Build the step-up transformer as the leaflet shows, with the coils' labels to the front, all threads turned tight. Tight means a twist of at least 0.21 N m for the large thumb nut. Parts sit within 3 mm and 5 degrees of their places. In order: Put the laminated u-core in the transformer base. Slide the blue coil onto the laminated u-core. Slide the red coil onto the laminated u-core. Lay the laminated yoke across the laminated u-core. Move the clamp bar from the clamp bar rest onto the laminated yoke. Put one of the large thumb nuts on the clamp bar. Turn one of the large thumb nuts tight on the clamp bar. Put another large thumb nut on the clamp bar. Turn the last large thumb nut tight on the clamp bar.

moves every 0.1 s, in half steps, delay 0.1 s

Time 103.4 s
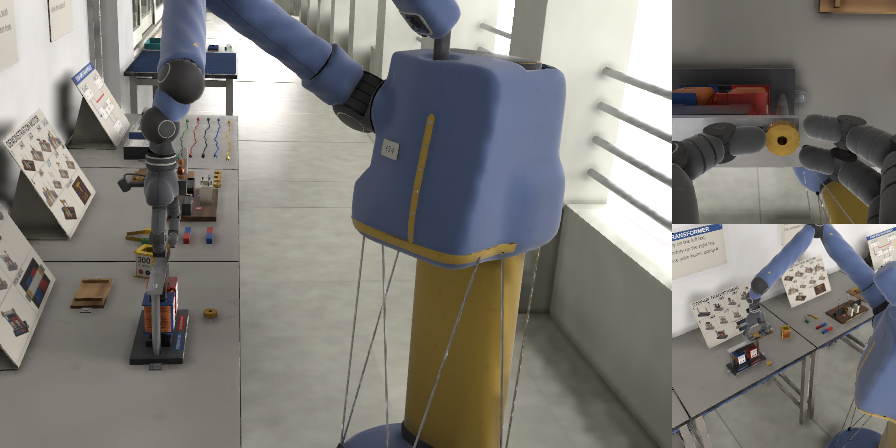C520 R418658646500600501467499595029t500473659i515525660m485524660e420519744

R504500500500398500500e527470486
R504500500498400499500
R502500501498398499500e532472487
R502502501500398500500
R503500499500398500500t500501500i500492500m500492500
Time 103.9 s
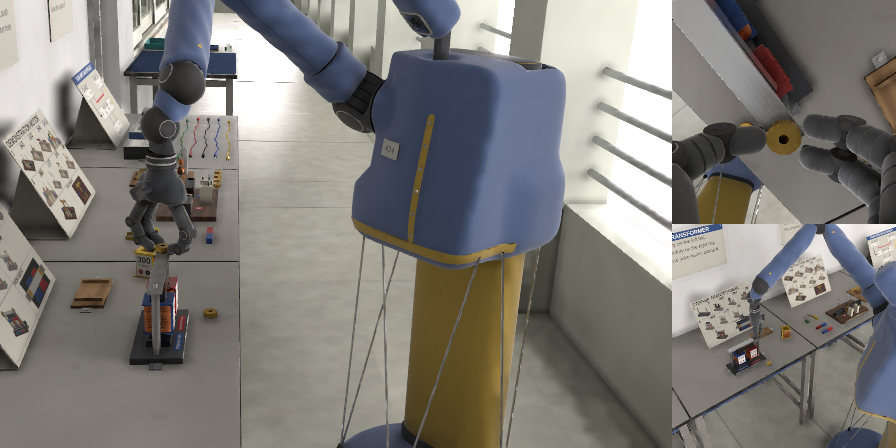C520 R418659647500600500407500538029t500474658i515525660m485524660e428511740

R503500499500402500500i500489500m500489500
R503502499500428500500i500496500m500496500e494504501
R504502500500502500500t500504499i500502499m500502499e433556529
R503504502500568500500t500506498i500500498m500502499e406586543
R501502503500600500500t500508497i500497498m500498498
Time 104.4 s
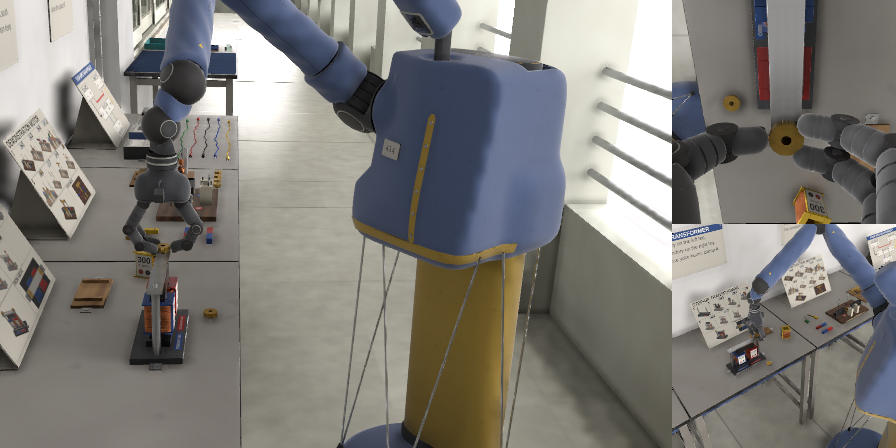C520 R418659647500600500401500512021t500477658i515521659m485520659e420517744

R503502499500604500500
R504500498502606501500t500508498i500496499m500496499
R501500498502606501500t500507497i500495498
R500502500499604502500t500507497i500494498e477530507
R501502503499604502500t500507497m500497499
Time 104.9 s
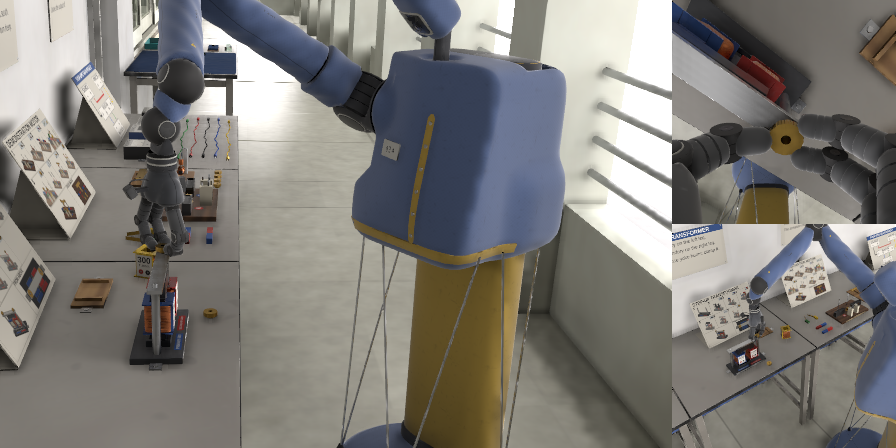C520 R418659646499600500460500592018t500478658i515520659m485517658e412527747

R500502504500606500500
R500502504500606500500m500498499e478532505
R500502504500602500500
R501502506500602500500
R501502506500600500500e483530504
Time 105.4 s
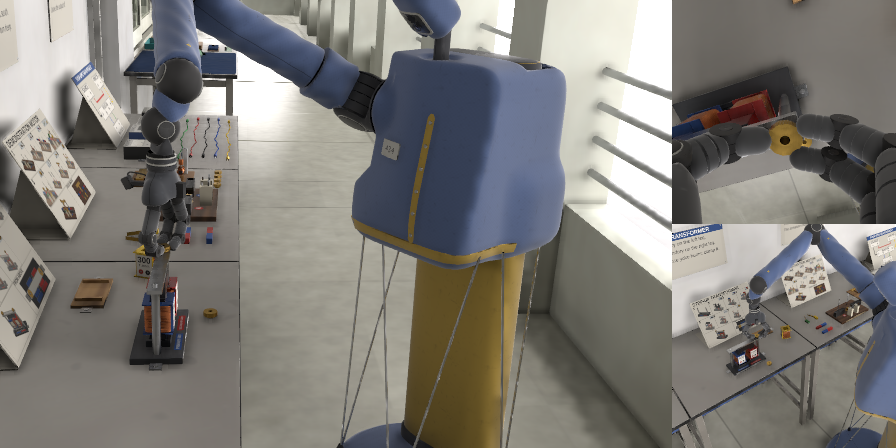C520 R418659646500600500543500590017t500478658i515519659m485516658e407535749

R501502506502598501500
R503502507502600501500
R503502507500598500500e482528506
R503502507499600502500
R505502508499600502500
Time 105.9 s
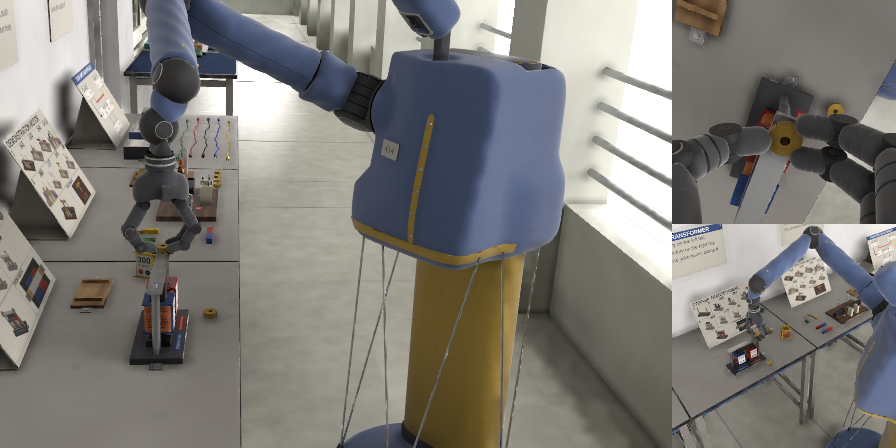C520 R418659646500600500597500522017t500478658i515519659m485516658e403541750

R506502506500600500500e485526505
R506502506500600500500e489522503
R506502506500600500500e489524503
R506502506500598500500e488526504
R507502504499600502500e487528502
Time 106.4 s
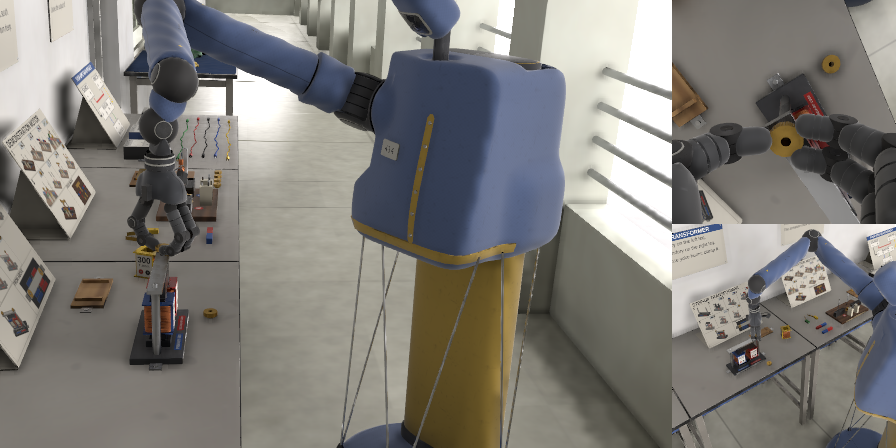C520 R417659646500600500577500436017t500479658i515519659m485517658e400547751

R508502502499598502500e489524503
R508502502499600502500e490524501
R508502502500598500500e491524499
R506502501500598500500e491522499
R506502501500596500500
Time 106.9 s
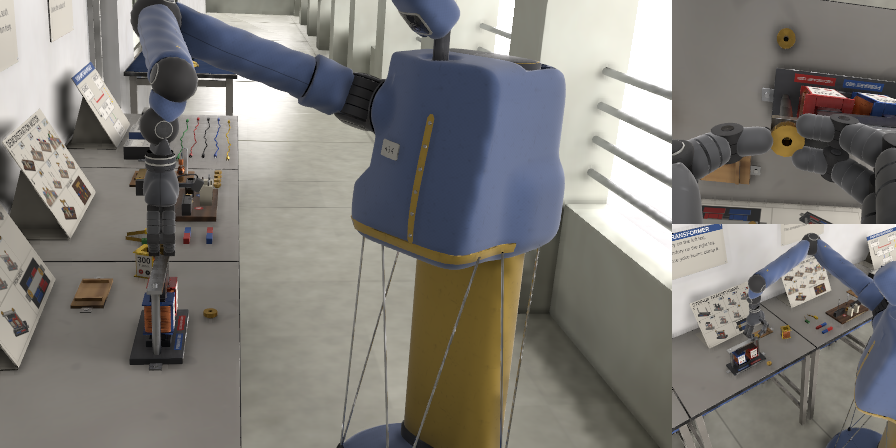C520 R418659647500600500498500400017t500479658i515519659m485518658e398553751

R506502501499592502500e504492498
R504502500501594503500e508484495
R506500499502596501500
R504502498500582500500t500504498i500497499m500497499e493516500
R503502499500546500500t500501500i500499500m500499500
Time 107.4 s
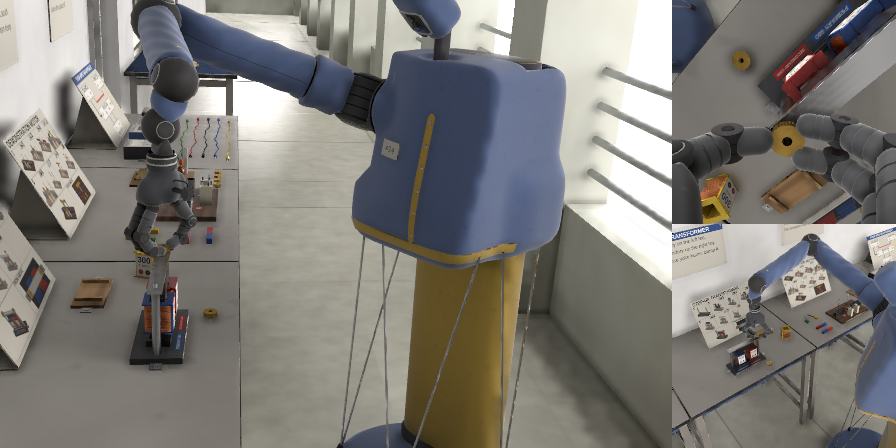C520 R418659647500600500425500434017t500479658i515520659m485518658e397554751

Rt500499500i500501500m500501500
R503502499500502500500t500498500i500503500m500503500
Rt500496500i500504500m500504500
Rm500504500
hold
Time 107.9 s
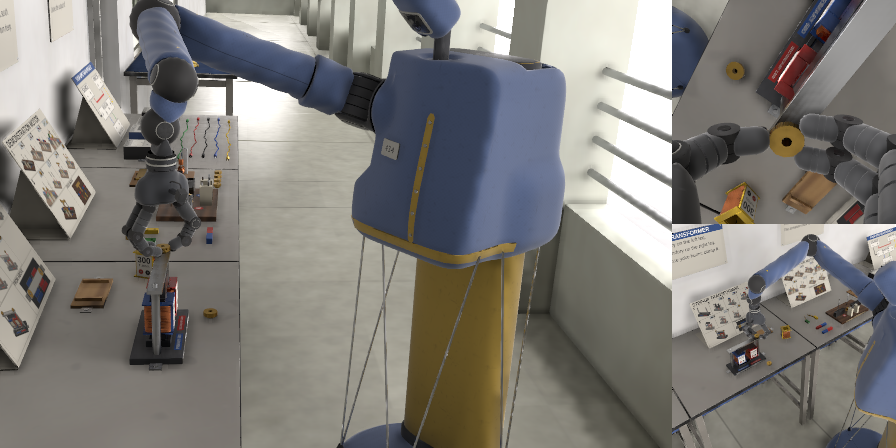C520 R418659646500600500421500439025t500475658i515523660m485522659e397554751

Rt500498500m500502501
Ri500501500m500502501
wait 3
R503498499500462500500e517460499
R502498501500422500500e524444499
R504496500500406500500
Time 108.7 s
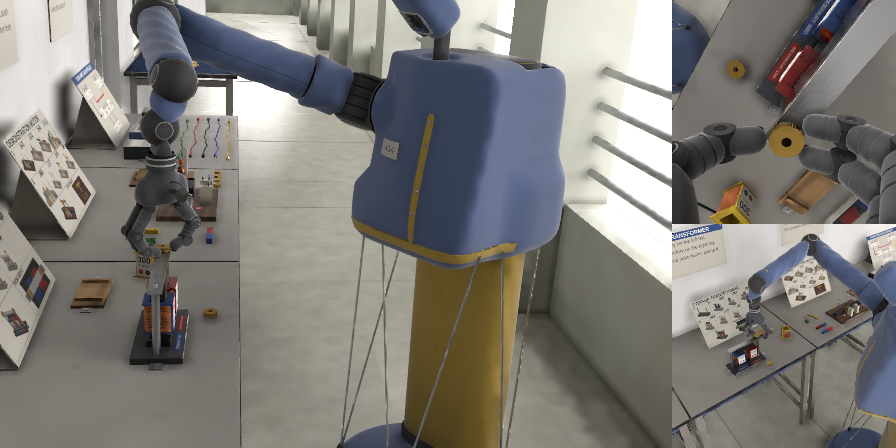C520 R418659646500600500434500425029t500474658i515525660m485524660e400547751

R503500502500404500500e510478499
R502498501500404500500
R502498501500404500500e513476498
R503500499500402500500
R503500499500402500500e512478496
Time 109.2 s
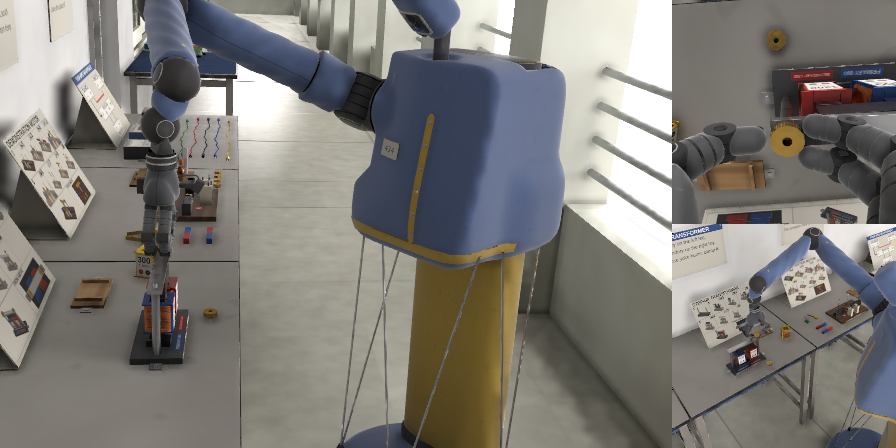C520 R418659647500600500517500401029t500474658i515525660m485524660e403541750

R503500499500402500500
R503500499500406500500
R503500499500408500500
R504500500500410500500
R504500500500406500500
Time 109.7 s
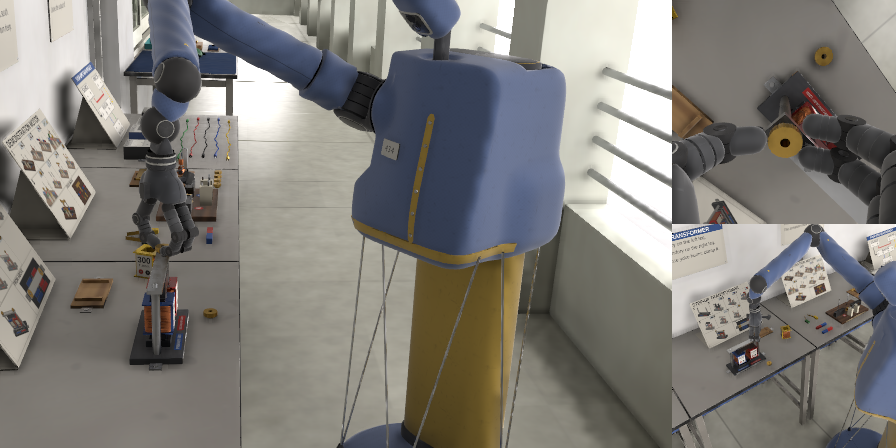C520 R418659647500600500587500450029t500474658i515525660m485524660e406536750

R503500499500404500500
R501500498500402500500e518474490
R503500499500398500500
R504500500502398501500
R502500501500398500500e522472490
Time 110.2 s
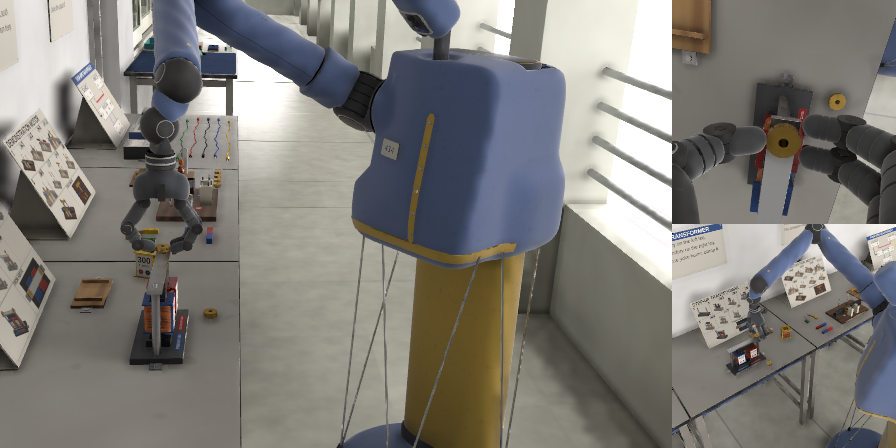C520 R418659646500600500593500538029t500473659i515525660m485524660e410530748

R503500499500398500500t500501500
R503500499500398500500
R504500500500400500500e522472490
R503500499500398500500
R504498500500398500500
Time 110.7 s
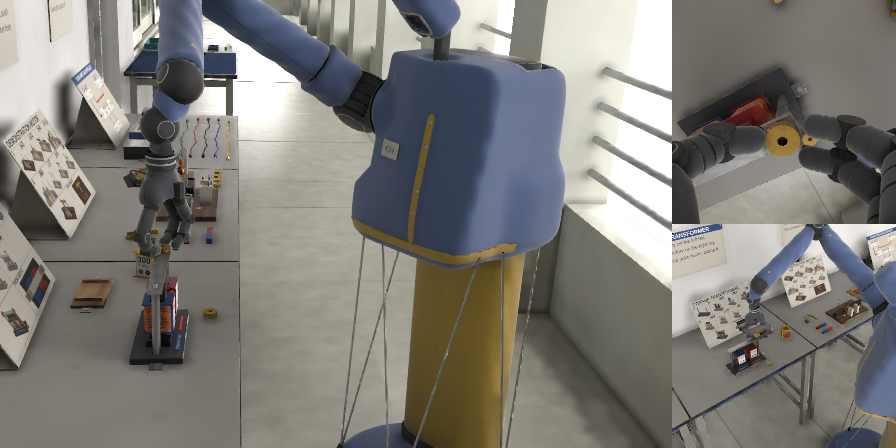C520 R418659646500600501524500597029t500473659i515525660m485524660e417522745

R503500502500398500500e525472490
R502500501500400500500
R504500500500398500500e530470486
R504500500500398500500
R503500499500398500500
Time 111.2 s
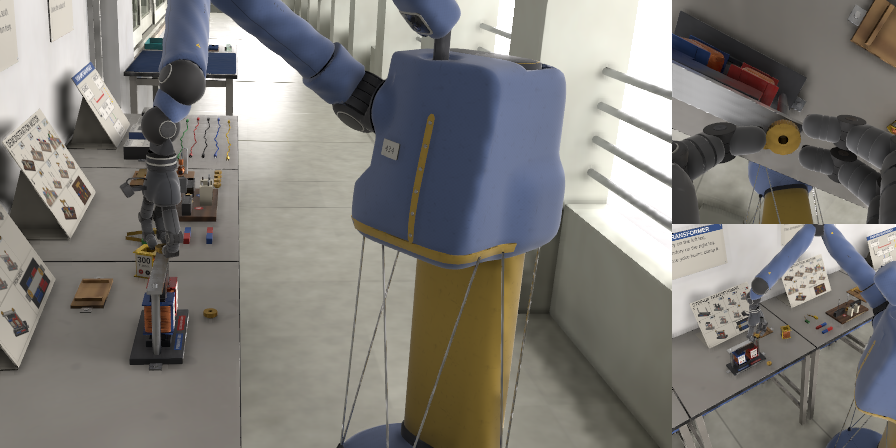C520 R418659646499600501434499575029t500473659i515525660m485524660e424514742

R502502501500400500500e531474484
R502500501499398497500t500509500i500492501m500492501
R503500499501402498500t500512500i500488501m500489501
R503502499500426500500t500500499i500499500m500499500e496506500
R503504499499500502500t500500498i500501498m500502499e434556530
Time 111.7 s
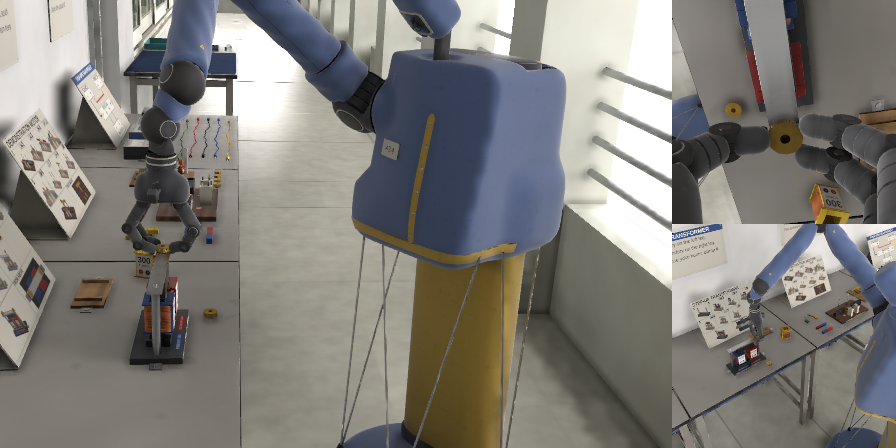C520 R418659646500600501400500494018t500478660i515520662m485518661e430509739

R500504500498570499500t500502496i500499496m500501497e406586543
R499502502500600500500t500505497i500496497m500497497
R502500501502604501500i500497498
R506500499502606501500t500509497i500496499m500496499
R503500499500604500500t500508497
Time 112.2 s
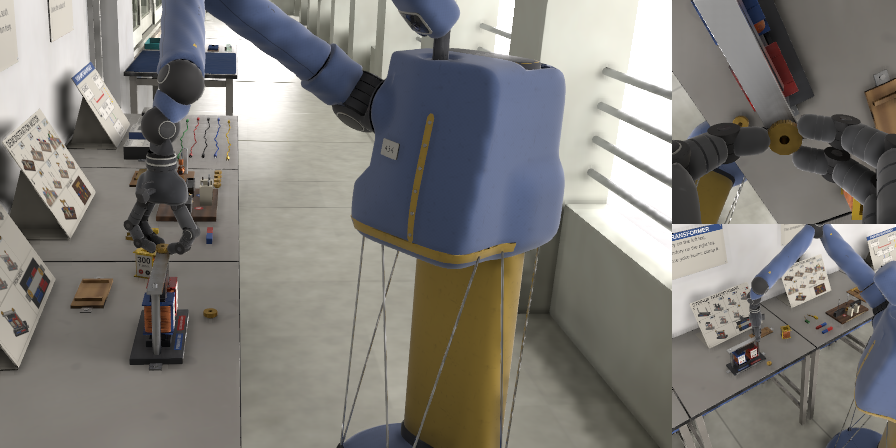C520 R418659646500600500417500556020t500477658i515521659m485518658e415524746

R500500500499604502500i500495499
R501502503499602502500e480530506
R501502503500604500500
R501500503500604500500
R500502504500604500500e481530505
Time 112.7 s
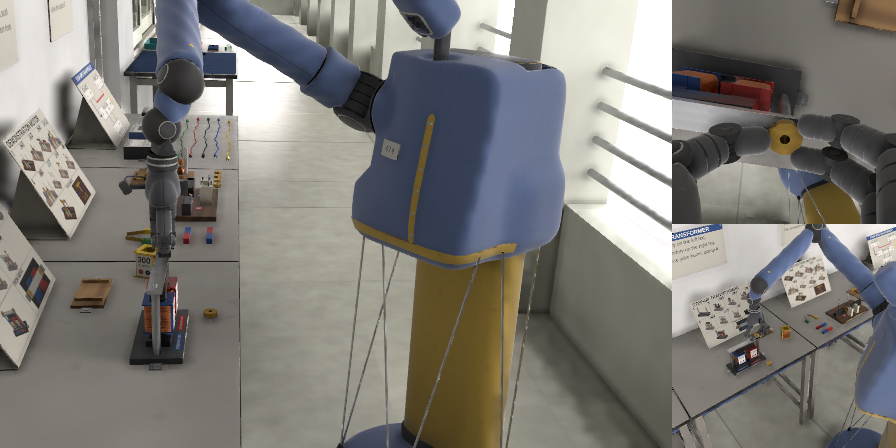C520 R418659646500600500507500600018t500478658i515520659m485517658e409532748

R500502504500602500500
R501502506500600500500
R501502506500598500500i500497499e483528504
R503502507502598501500
R504500505502598501500m500498499
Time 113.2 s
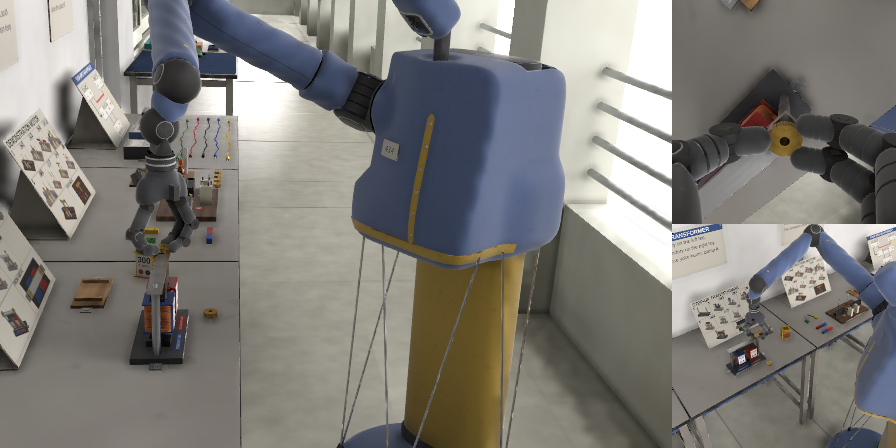C520 R418659646500600500578500562018t500478658i515519659m485517658e404539749

R504502505500598500500e485526505
R506502506499598502500
R506500506499600502500m500497499
R507502504499600502500e488522504
R507502504500598500500
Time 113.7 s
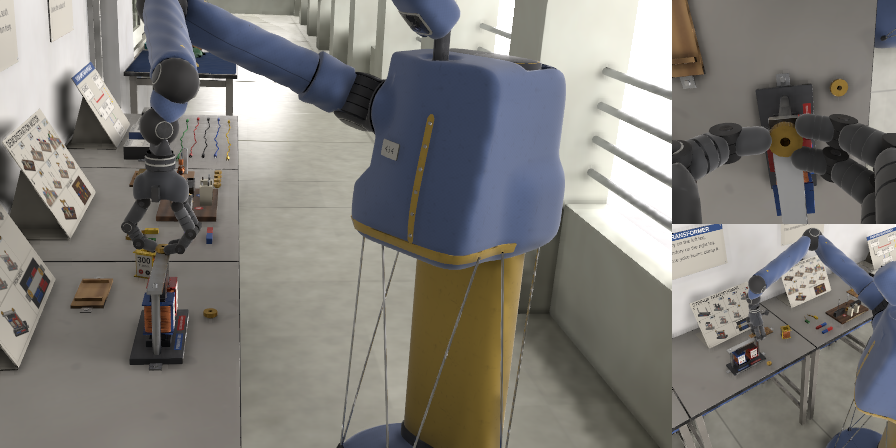C520 R418659646500600500595500468018t500478658i515519659m485517658e401545750

R507500504500598500500
R505502503500596500500e489524503
R508502502499598502500
R508500502501598503500
R506500501500598500500e492520498
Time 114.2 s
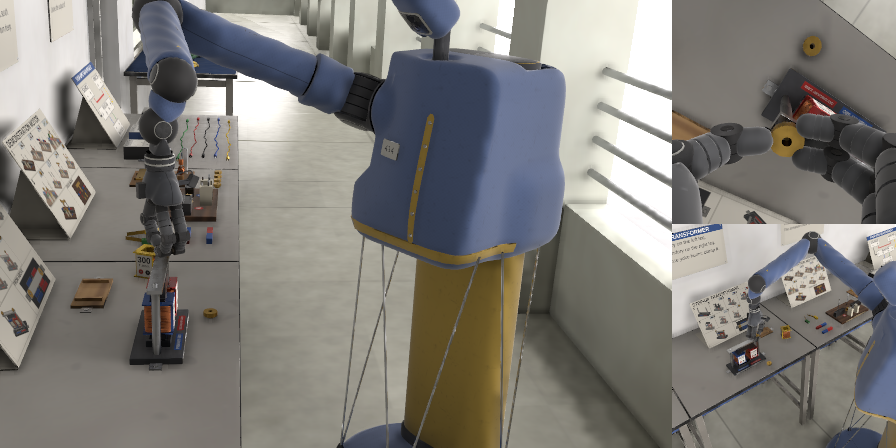C520 R418659647500600500542500409017t500479658i515519659m485518658e398552751

R507502500500596500500
R506500501499594502500m500495498e494514501
R504500500499592502500e507488497
R506500499500592500500e508486495
R504500500500594500500
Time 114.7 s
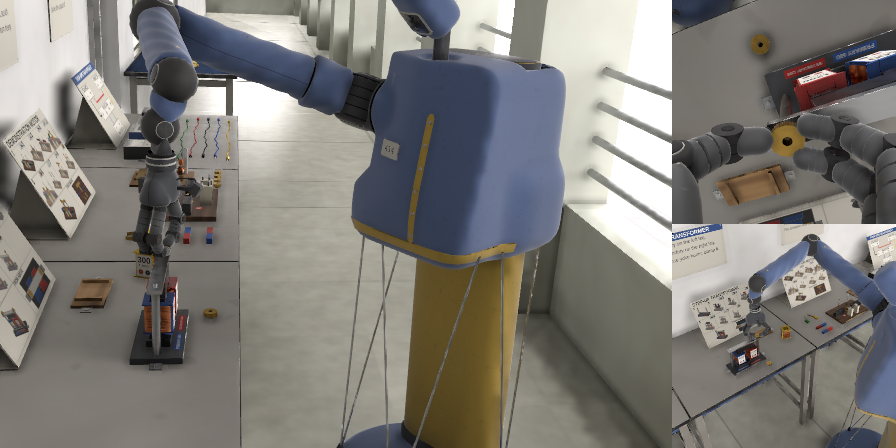C520 R418659647500600500457500410017t500479658i515520660m485518658e398552751

R503500499500582500500t500503498i500498499m500497498e494514499
R503500499500546500500t500501500i500499500m500499500
Rt500499500i500501500m500501500
R502500501500502500500t500498500i500503500m500503500
Rt500496499i500504500m500504500
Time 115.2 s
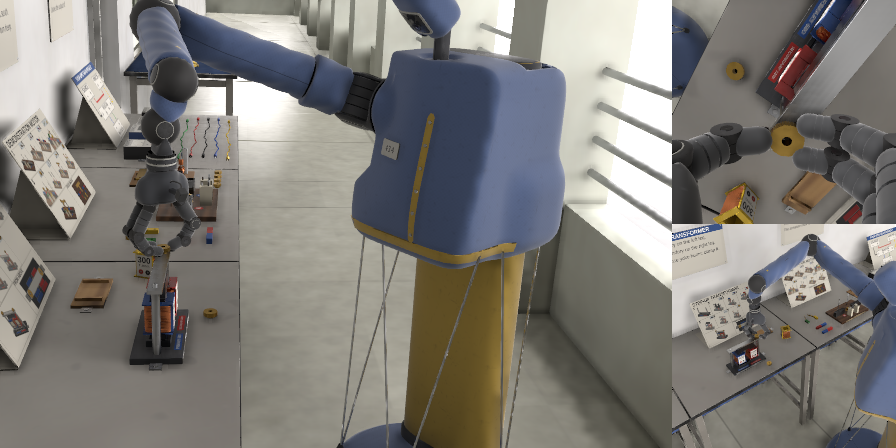C520 R418659646500600500421500439020t500478659i515520660m485519658e397554751

Ri500504500
hold
Ri500501500
Rt500499501m500502501
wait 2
R503500499500462500500m500501501e518462494
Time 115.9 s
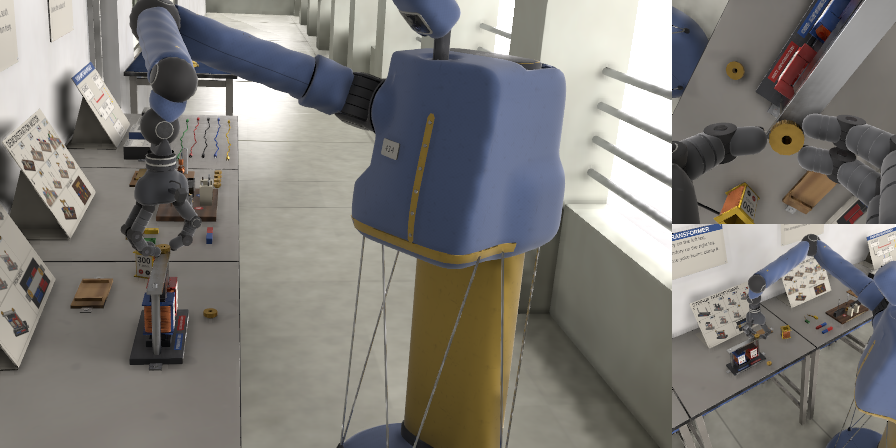C520 R418659647500600500421500439028t500474658i515525660m485524659e397554751

R503498499500422500500e525446494
R504494500500406500500
R503500502500404500500e511478497
R503500499500404500500
R503500499500404500500e512476496
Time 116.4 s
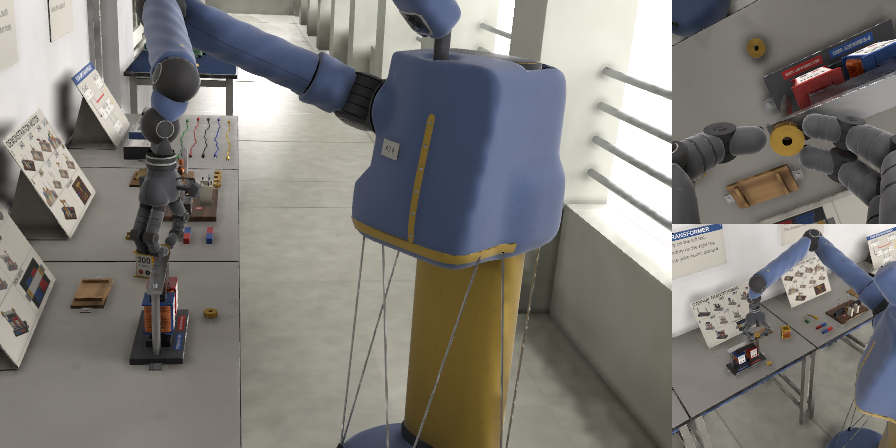C520 R418659647500600500481500402029t500473659i515525660m485525660e402544750

R503500499500402500500
R502498501500402500500
R504500500500402500500e514478497
R503500499500406500500e508488495
R503500499500410500500
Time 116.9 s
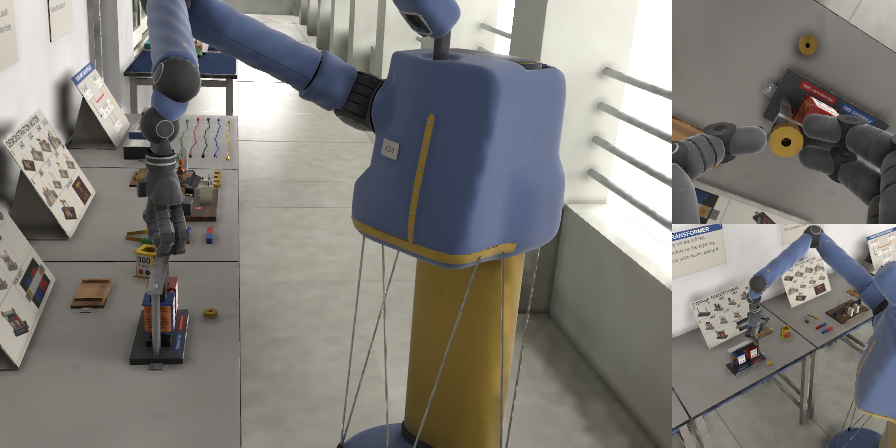C520 R418659647500600500566500425029t500473659i515525660m485525660e405538750

R502502501500410500500
R503500499500406500500e516478493
R503498499500404500500
R503500499500402500500e519474493
R503500499500400500500
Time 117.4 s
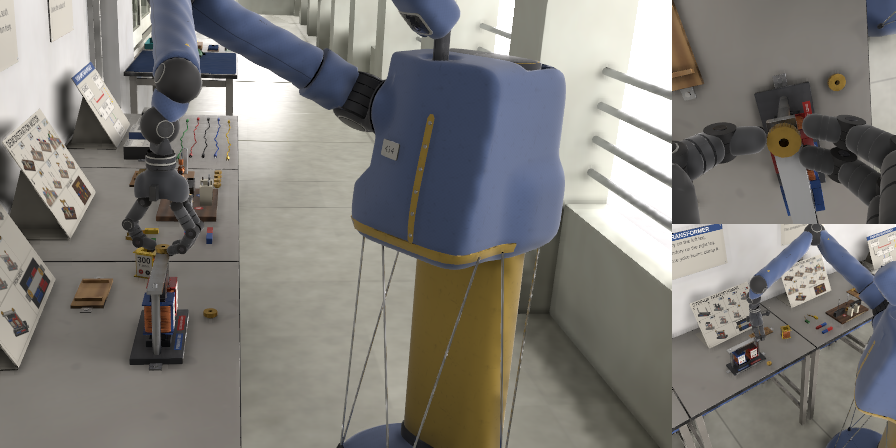C520 R418659646500600500600500502029t500473659i515525660m485525660e408533749

R503500499500400500500
R503500499500398500500e520470491
R504500500500398500500
R504498500500398500500
R503500499500398500500e524472491
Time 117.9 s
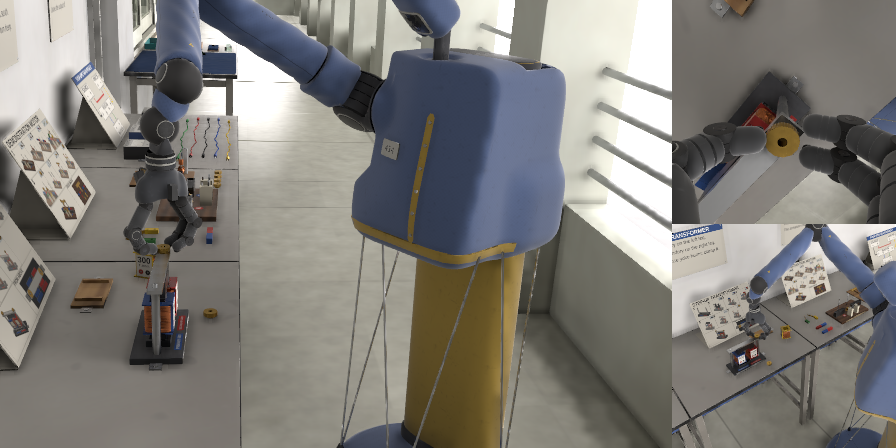C520 R418659646500600501549500587029t500473659i515525660m485525660e414525746

R503500499500398500500
R504500500500398500500e528470489
R503500502500400500500
R502500501500398500500
R502500501500398500500e527472486
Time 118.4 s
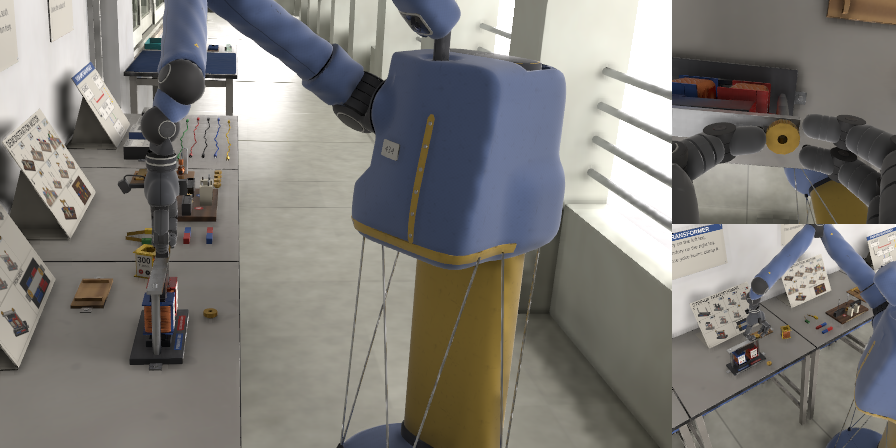C520 R418659646500600501467499595029t500473659i515525660m485525660e421517743

R504500500500398500500
R504500500500400500500e530472486
R504502500500398500500
R503500499498398499500t500509500i500492500m500492500e531474484
R503502499498402499500t500502500i500499500m500499500
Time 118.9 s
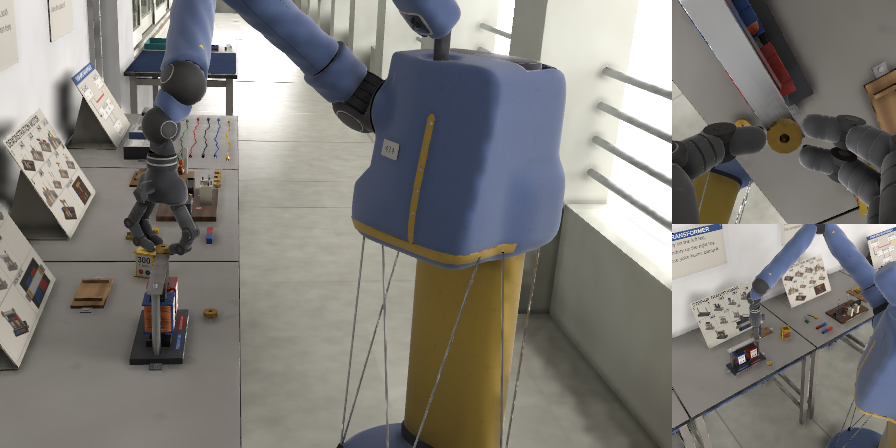C520 R418659646499600500404499528028t500474659i515524660m485524660e430509739

R500502500500428500500i500499500m500499500e494506501
R502502501500500500500m500495500e434558527
R502502501500568500500m500495500e407586541
R499502502500596500500m500495500
R503502499500602500500m500495500
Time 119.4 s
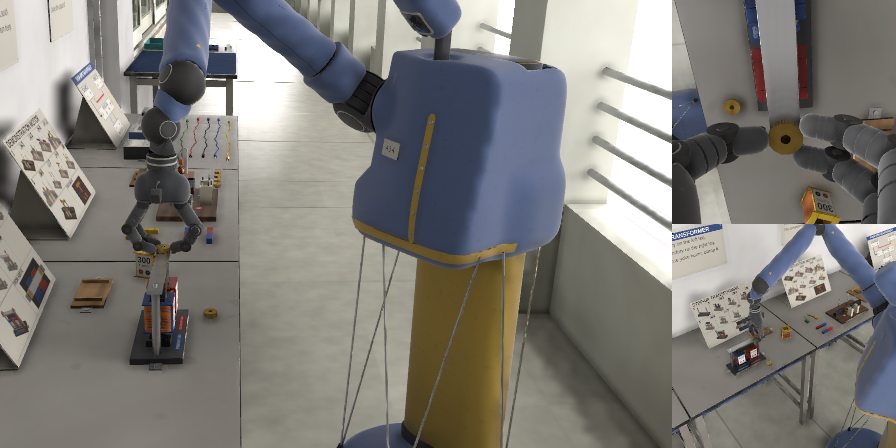C520 R418659647500600500402500521022t500475659i515522660m485518660e417521745

R507500497502602501500t500506498i500497499m500497499
R504500498502600501500t500511495i500493497m500494496
R501500498500600500500t500515492i500489495m500491494e481528505
R500500500499602502500t500513493i500491496
R499500502501600503500t500514494i500491497m500491496
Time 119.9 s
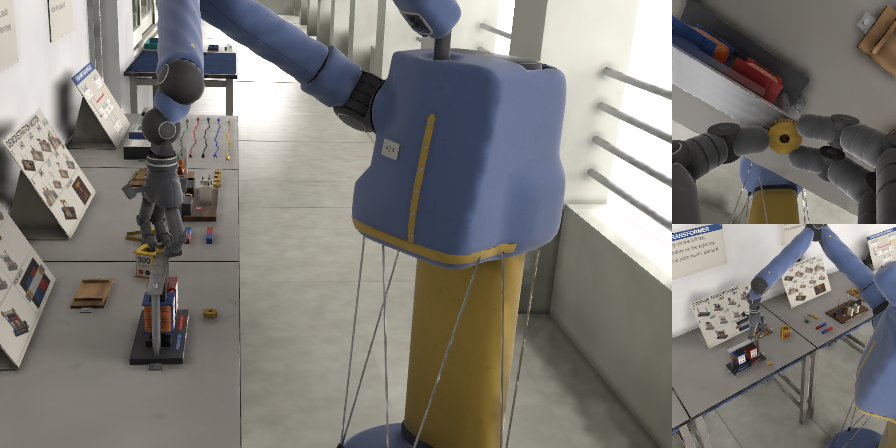C520 R419659646500600500467500594017t500477658i515519659m485513658e411529747

R499498502500600500500m500493497
R499500502500602500500t500514493e480528506
R498500503500600500500i500491496
R500500504500600500500e483526504
R499500506500600500500
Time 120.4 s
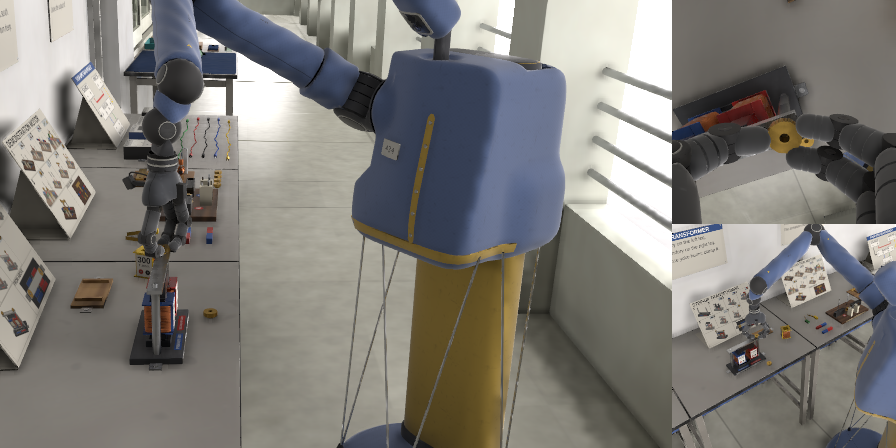C520 R419659646500600500547500588016t500477659i515519659m485513659e406536749

R500500507500600500500e484526507
R500500507500602500500
R502500508500602500500
R502500508500600500500e486524508
R504500509499602502500
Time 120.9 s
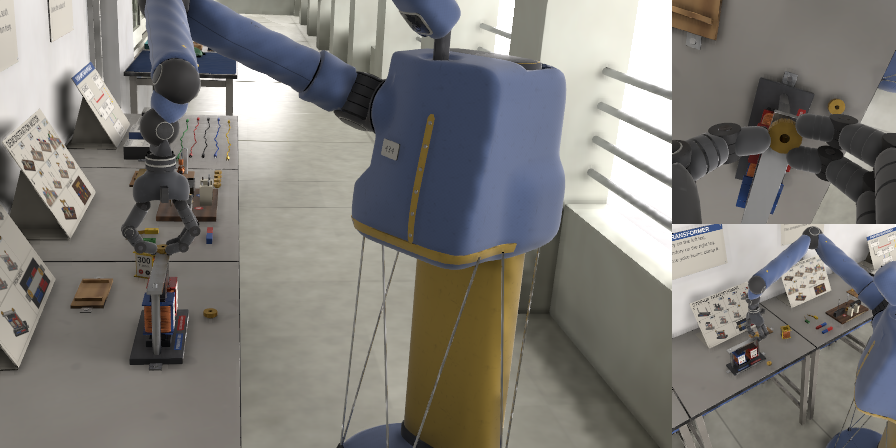C520 R418659645500600500600500506017t500477659i515519659m485513659e402543750

R505500510499600502500
R506500509500600500500e487524506
R506500509500600500500e491520504
R509500508499600502500e491522504
R509500508499602502500e489524503
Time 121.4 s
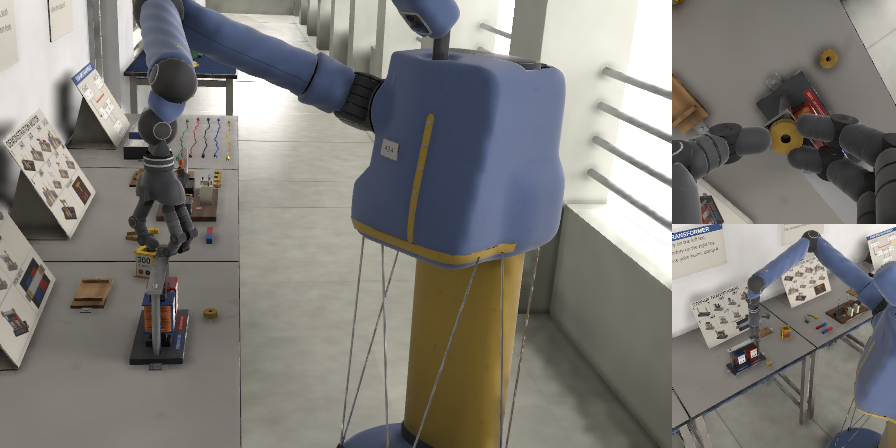C520 R417659646500600500565500424017t500478659i515520659m485515659e399549751

R510500506500600500500e490522501
R510500504500600500500e491522499
R508500502499596502500m500490495e492522498
R504502500499594502500t500511494m500487493e494518499
R504500500500578500500e502500497
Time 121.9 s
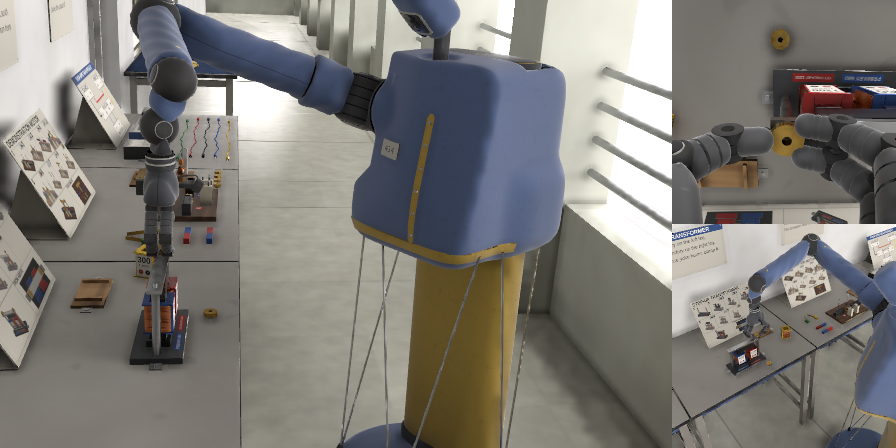C520 R418659647500600500489500401016t500480657i515518659m485518660e397554751

R504500500500542500500
hold
hold
hold
hold
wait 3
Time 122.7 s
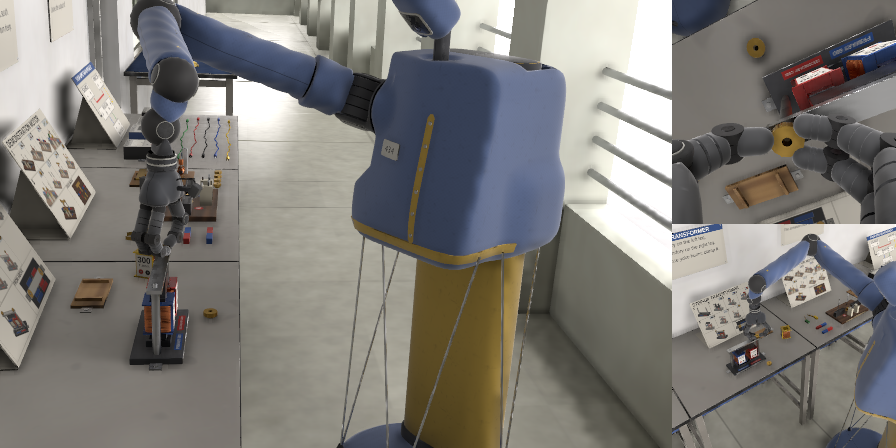C520 R418659647500600500464500407017t500479658i515518660m485520661e398553751

Rt500505498i500497499m500492497
Rt500501500i500499500m500499500
Rt500499500i500501500m500501500
Rt500497500i500503500m500502500
Rt500496499i500504499m500503499
Rt500493500i500508500m500508500
Ri500509500m500508499
Ri500508501m500505500
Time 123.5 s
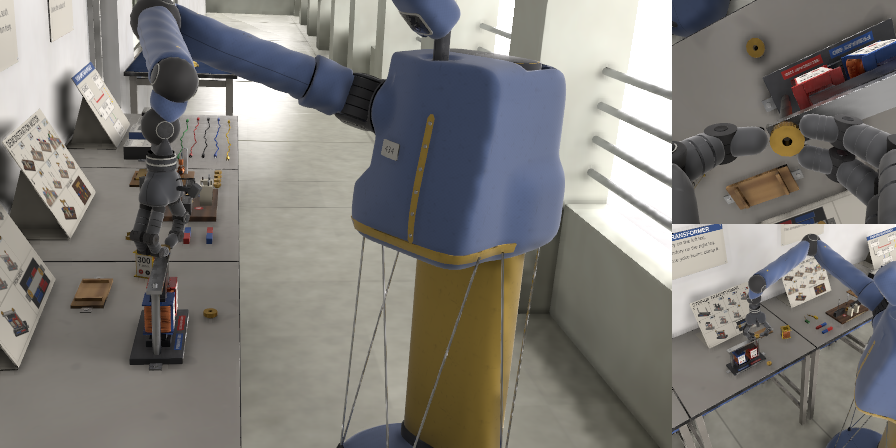C520 R418659647500600500463500407033t500472658i515527660m485528660e397553751

Rt500499501i500503501m500501500
hold
R503500499500478500500i500499500
R503498499500440500500e507484497
R503496499500410500500
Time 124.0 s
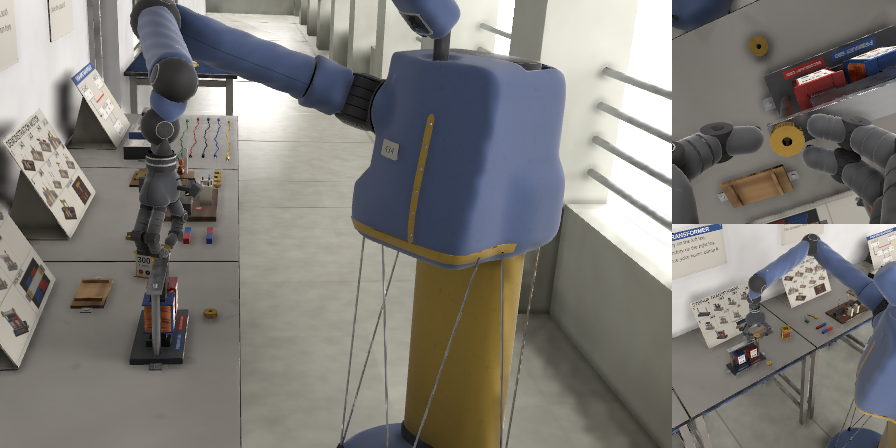C520 R418659647500600500483500401035t500471659i515528660m485528660e398552751

R503496499500402500500i500499500
R502498501500400500500e511478497
R503496499500400500500
R506496499500400500500
R504498500502402501500e512476496
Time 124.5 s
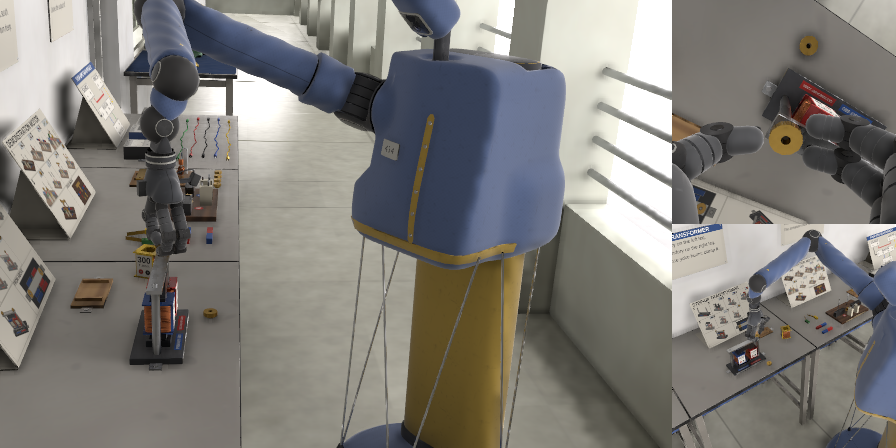C520 R418658647500600500575500433034t500471659i515528660m485528660e401546751

R503496499500400500500
R503496499500400500500e514472497
R502496501500400500500
R502496501500402500500e515472495
R503498499500400500500
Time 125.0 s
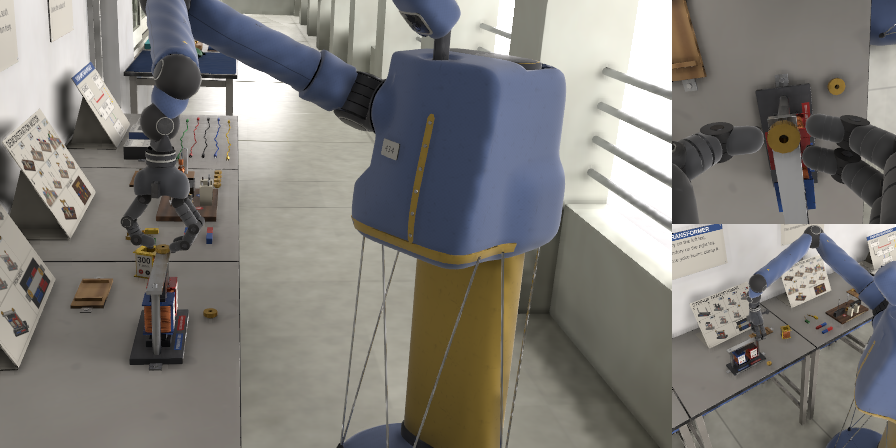C520 R418657647500600500599500510034t500471659i515527660m485528660e404539750

R504496498500400500500
R504496500500404500500e518474494
R502498501500434500500
R503498499500472500500
hold
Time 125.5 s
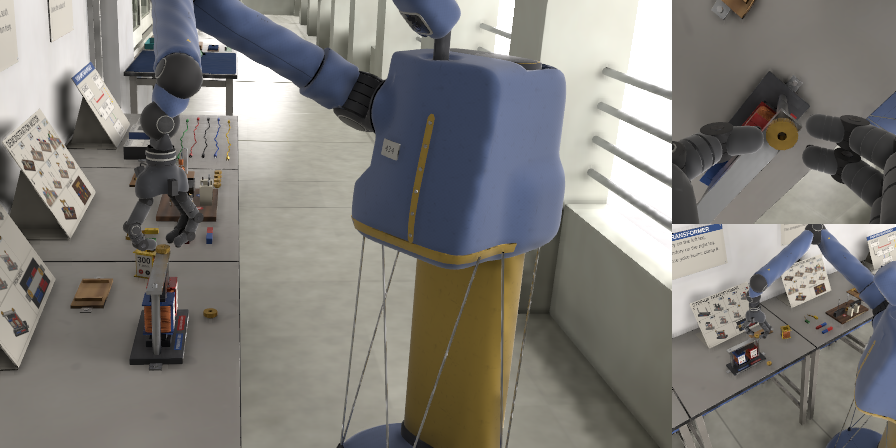C520 R418656646500600500571500570034t500471659i515527660m485528660e408533749

hold
R501488506500506500500t500497500i500503500m500502500
R498478511500512500500
R492482521499522502500t500498500i500502500m500502500
R488496530499532502500
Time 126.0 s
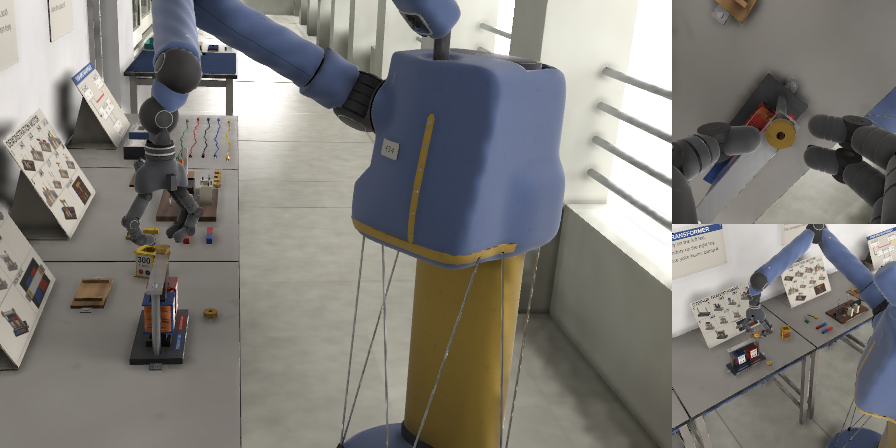C520 R417653649500600500577500564039t500468659i515530660m485529660e407532753

R487504537500536500500
R489508538501536498500
R493512538502536501500e487512532
R496516537502536501500e488510530
R502518534500538500500
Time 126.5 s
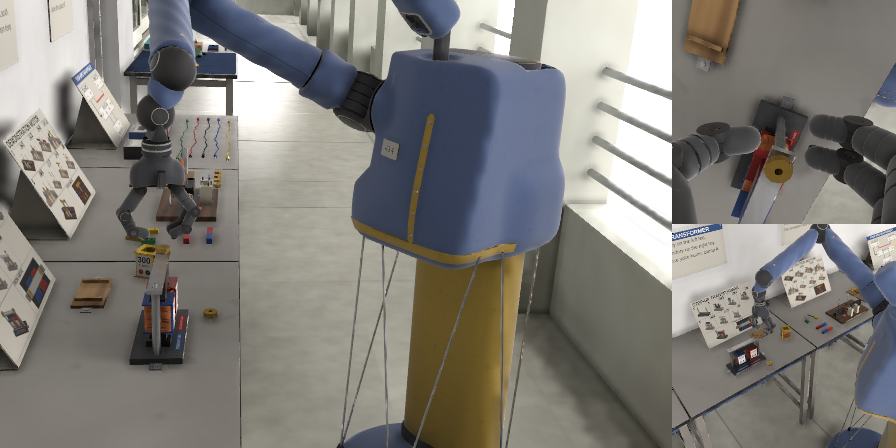C520 R414656659500600500594500534039t500468659i515530660m485530660e403536762

R506522532500538500500
R511528528500536500500
R518532520502536501500
R524532510502536501500
R528532503500536500500e493520493
